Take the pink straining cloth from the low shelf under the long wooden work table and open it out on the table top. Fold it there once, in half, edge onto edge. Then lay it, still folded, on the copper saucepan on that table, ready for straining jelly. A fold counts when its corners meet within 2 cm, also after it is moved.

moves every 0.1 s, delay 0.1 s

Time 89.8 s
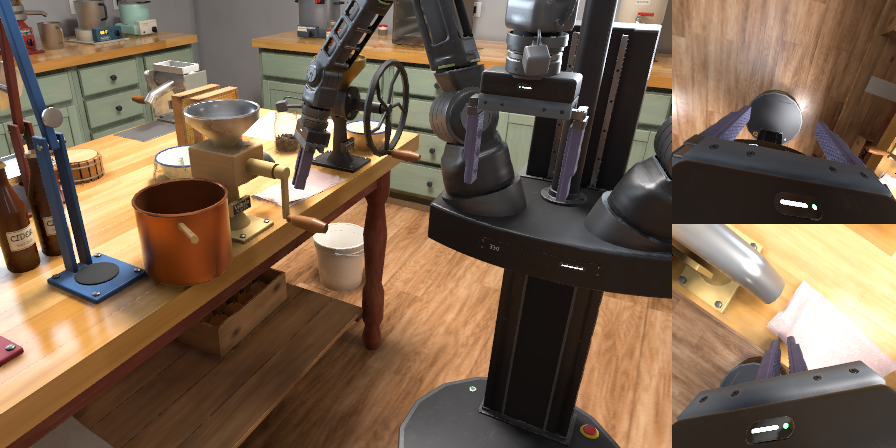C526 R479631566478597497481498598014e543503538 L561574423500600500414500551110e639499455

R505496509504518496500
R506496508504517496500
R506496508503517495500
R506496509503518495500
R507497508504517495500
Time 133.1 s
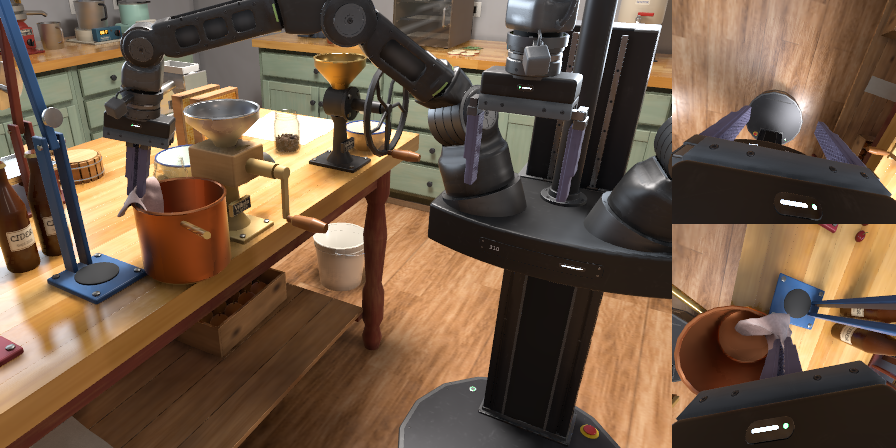C526 R409603489479598500402479499005e506526502 L561574423500600500414500551110e640499455

hold
R501500500500500500500
hold
hold
hold
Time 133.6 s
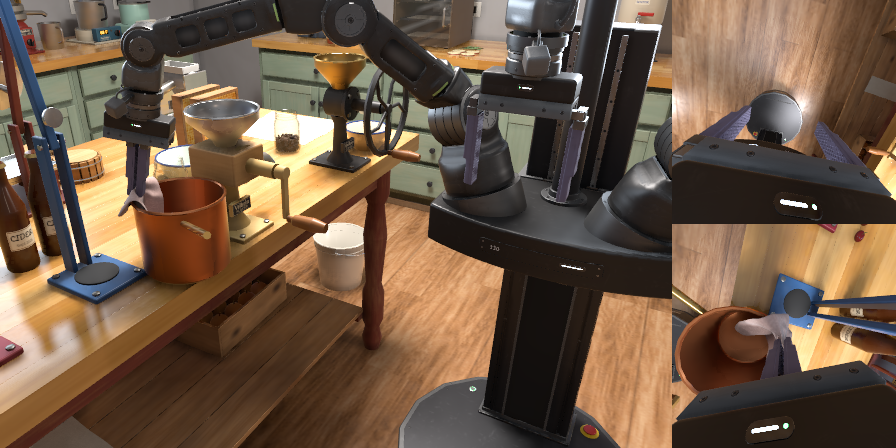C526 R409603489479598500402479500004e506526502 L561574423500600500414500551110e639499455

hold
R501500501
R502495501500499501500
R503489500500499502500
R506482500500499504500
R507475501499498505500
R510469502500496506500
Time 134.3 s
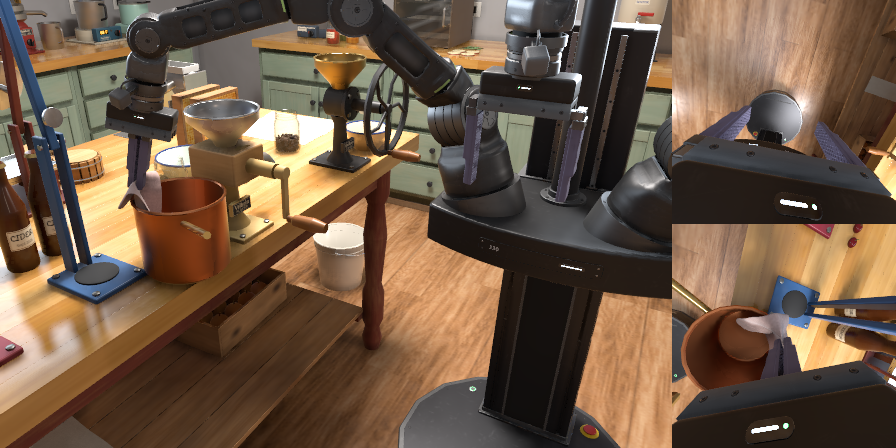C526 R410597489474597499403474498003e511520505 L561574423500600500414500551110e640499455

R512464502500493507500
R516459501500492508500
R518455502500491509500
R520454502500490509500
R521455502501490508500
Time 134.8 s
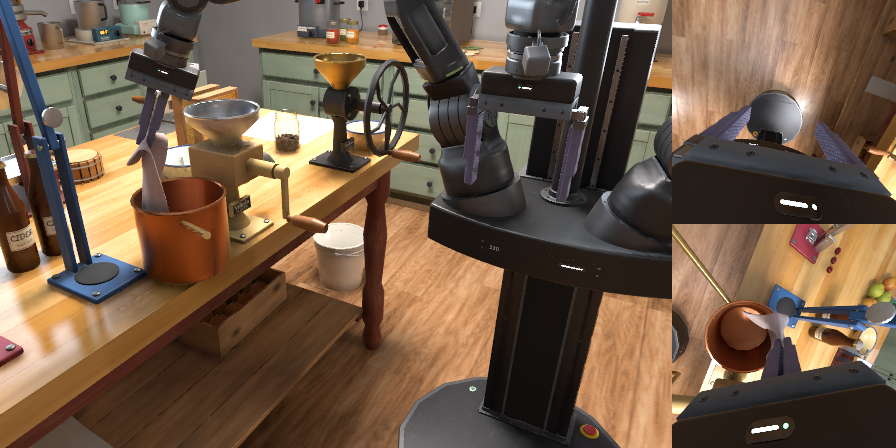C526 R418574490459591493410459483003e527507519 L561574423500600500414500551110e639499455

R522456502502490507500
R523457501502489507500
R522460501502490506500
R519465501502492505500
R514476501501494504500
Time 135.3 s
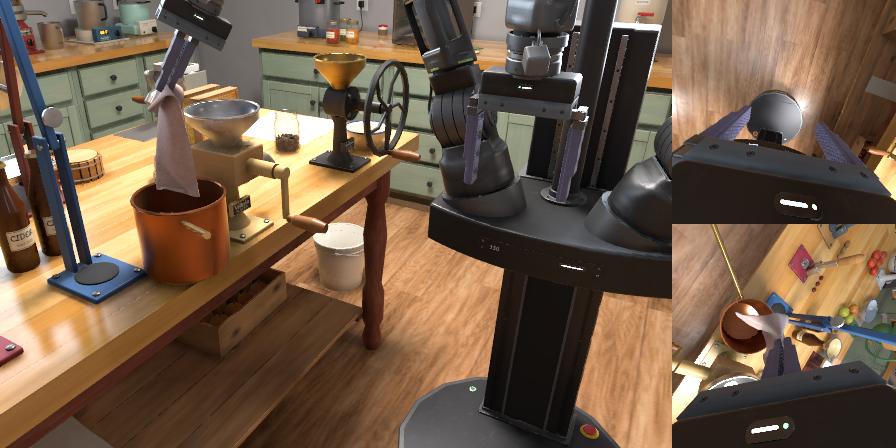C526 R429553490450586488421449466003e539504536 L561574423500600500414500551110e639499455

R509485500501496502500
R505492500500498501500
hold
hold
hold
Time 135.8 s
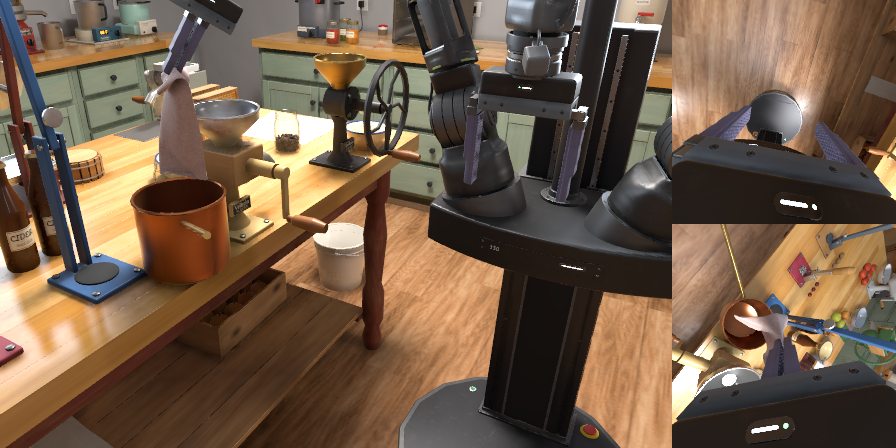C526 R431549490449585486424448462003e540504538 L561574423500600500414500551110e639499455

hold
hold
R502499499
hold
hold
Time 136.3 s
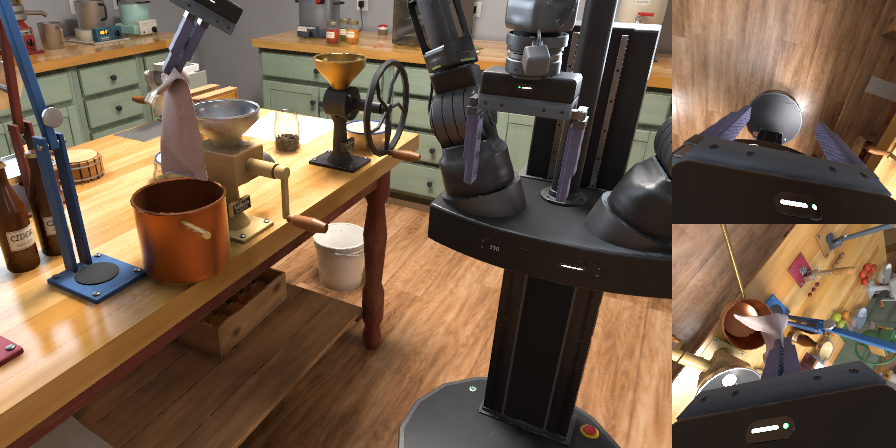C526 R431549490449585486423448463003e540504538 L561574423500600500414500551110e639499455

hold
hold
hold
hold
hold
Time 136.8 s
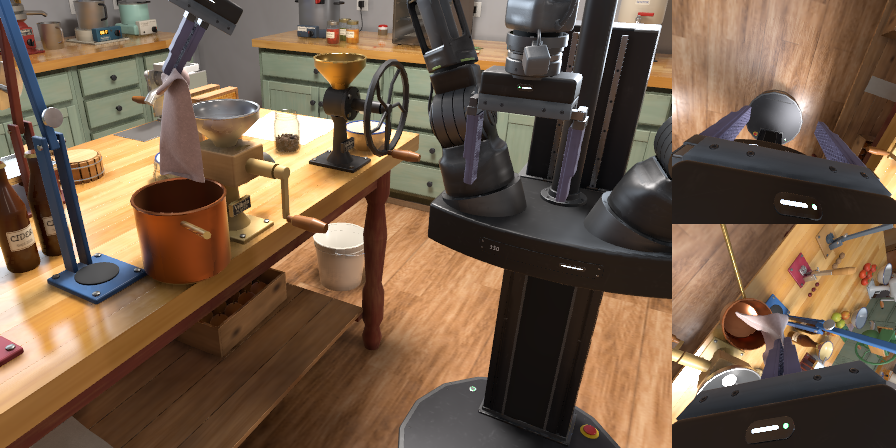C526 R431549490449585486423448463003e540504538 L561574423500600500414500551110e639499455

hold
hold
hold
hold
hold
hold
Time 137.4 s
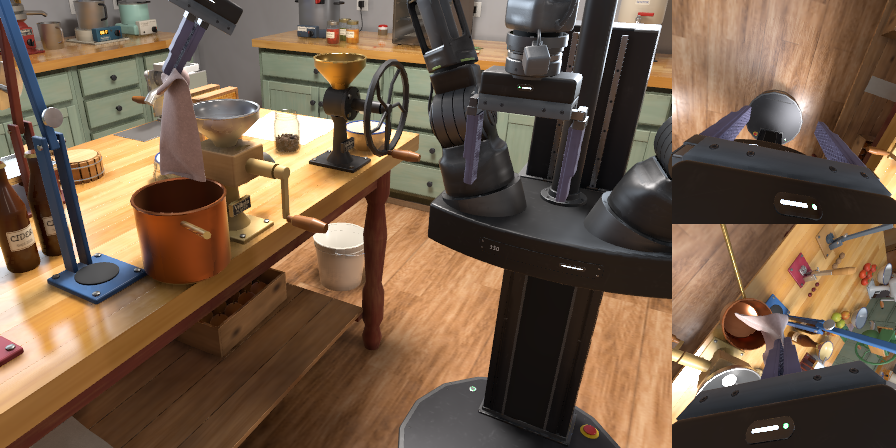C526 R431549490449585486423448463003e540504538 L561574423500600500414500551110e639499455

hold
R506498501499501500500
R512498501498504500500
R520498502496507499500
R527498502494510498500
R532499503492513498500e515505523
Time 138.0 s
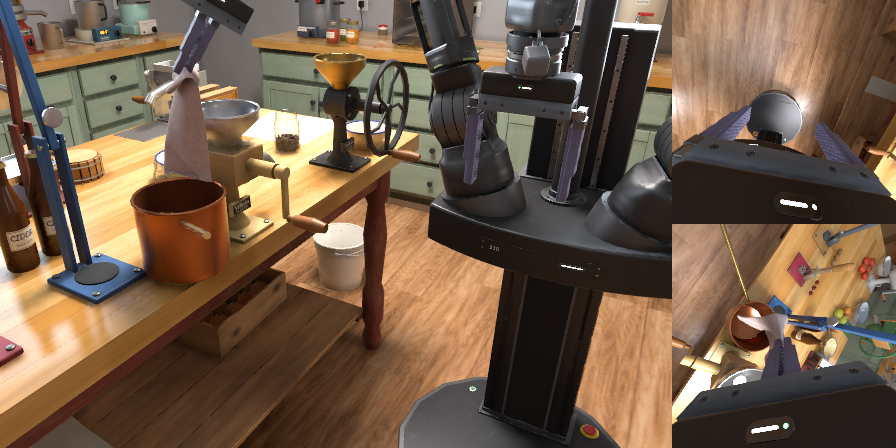C526 R440549491448585487419447477003e545504544 L561574423500600500414500551110e639499455

R535499504491514497500e516506524
R536498503491514497500
R536499503491514497500
R533503502491515497500
R528508503492514497500
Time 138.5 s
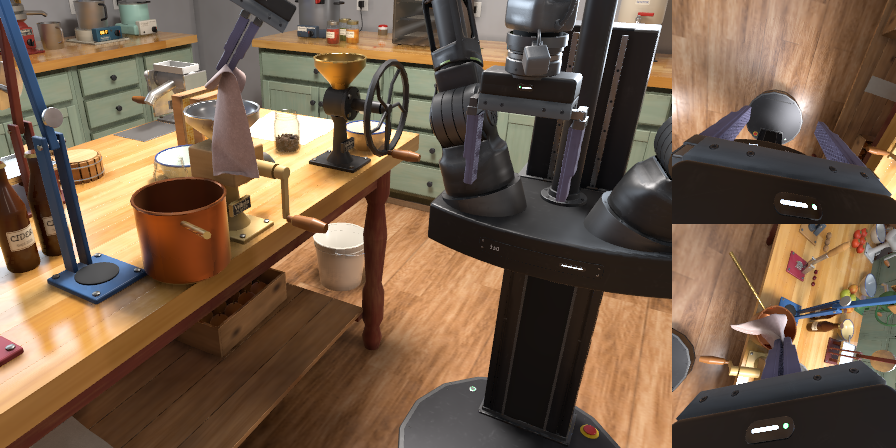C526 R457549492448584486415448506003e555508556 L561574423500600500414500551110e639499455

R522522502495511496500
R517536502498509494500
R510544501500507494500
R504546500500505495500
R498542499500503495500
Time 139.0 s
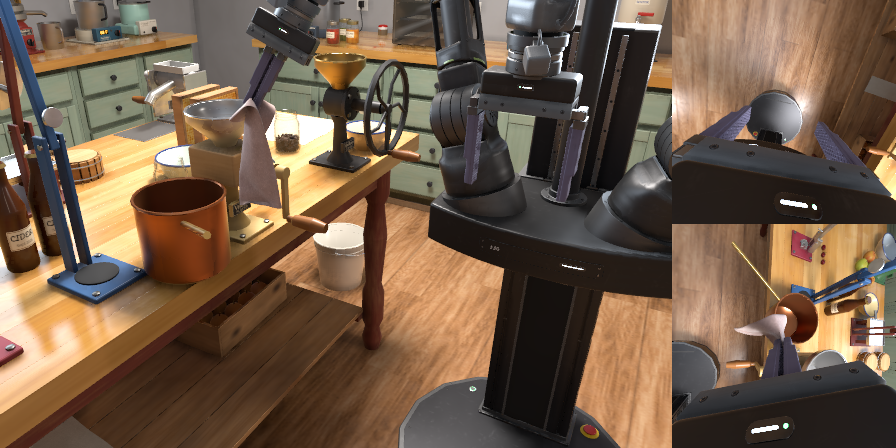C526 R464569493454588491413457522003e558507556 L561574423500600500414500551110e639499455

R495535497500502496500
R495524497501501497500
R496514498
R498505500
R501501500
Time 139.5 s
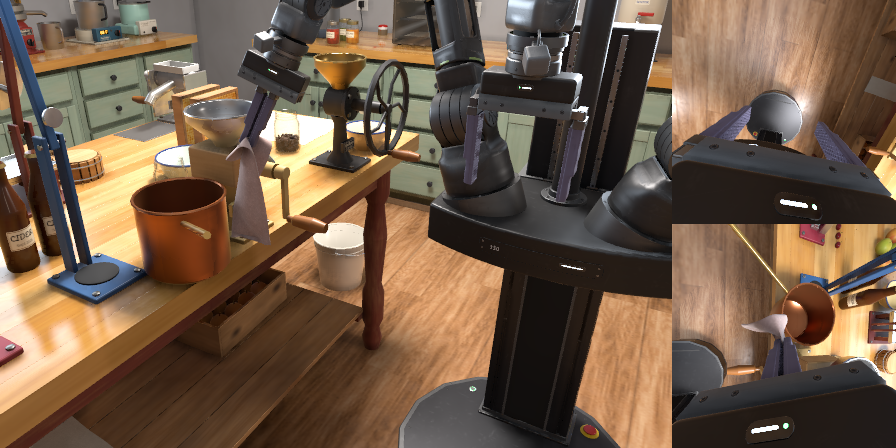C526 R461581492458590492411461523003e554505551 L561574423500600500414500551110e639499455

hold
hold
hold
hold
hold
